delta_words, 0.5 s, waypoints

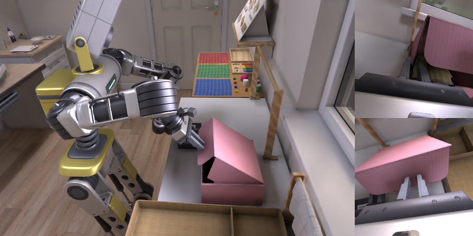R 47 607 736, 64 76 -8, -13 0 -99, 19. L 86 673 874, 96 24 -11, -11 -2 -99, 18. Base. Camera 810, -3 55 83, 100 6 0

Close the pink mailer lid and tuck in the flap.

R down 1 tipaway 0 L left 18 up 15 away 19 tipaway 2 cw 3 tipleft 4 close 3 B500500500
